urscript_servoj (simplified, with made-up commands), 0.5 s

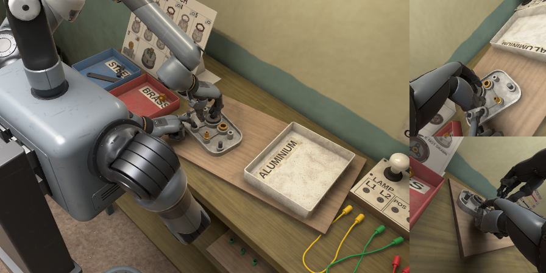R joints 18 9 -76 98 -39 -108 97, 419 34 14, 33 -17 -93, 83 -42 37, 0, tips 36 77 95, 30 112 117, 6 40 65, -13 37 59. L joints 111 40 -109 110 -119 52 -86, 484 -32 112, 2 2 -100, -97 24 -2, 24, tips 17 -27 124, 25 -68 125, 6 -67 125, -13 -40 66. Torso joints 766. Camera -230 -613 969, 54 44 -72, 65 -76 2
right: servoj([0.3134, 0.1518, -1.3203, 1.7191, -0.6871, -1.8775, 1.6855])
right: rq_move(255)
right: set_thumb([0.036, 0.077, 0.095])
right: set_index([0.030, 0.112, 0.117])
right: set_middle([0.006, 0.040, 0.065])
right: set_ring([-0.013, 0.037, 0.059])
left: servoj([1.9290, 0.6942, -1.9025, 1.9147, -2.0798, 0.9066, -1.4947])
left: rq_move(190)
left: set_thumb([0.017, -0.027, 0.124])
left: set_index([0.025, -0.068, 0.125])
left: set_middle([0.006, -0.067, 0.125])
left: set_ring([-0.013, -0.040, 0.066])
set_torso([0.766])

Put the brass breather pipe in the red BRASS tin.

right: servoj([0.3140, 0.1505, -1.3217, 1.7185, -0.6870, -1.8772, 1.6841])
right: rq_move(254)
right: set_index([0.030, 0.108, 0.121])
left: servoj([1.8821, 0.6708, -1.9190, 1.9172, -2.1467, 0.8057, -1.5583])
left: rq_move(189)
